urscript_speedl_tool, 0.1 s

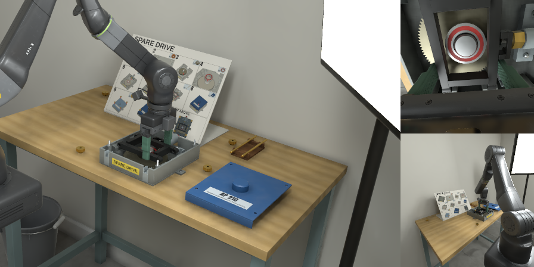R -65 662 1342, 0 100 1, 54 -1 84, 91. Base. Camera 716, 4 41 91, 100 -9 0

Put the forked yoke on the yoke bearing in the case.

speedl(in_tool([0.002, 0.004, 0.023, 0.00, 0.00, 0.00]), a=5)
rq_move(68)
set_base([0.000, 0.000, 0.00])
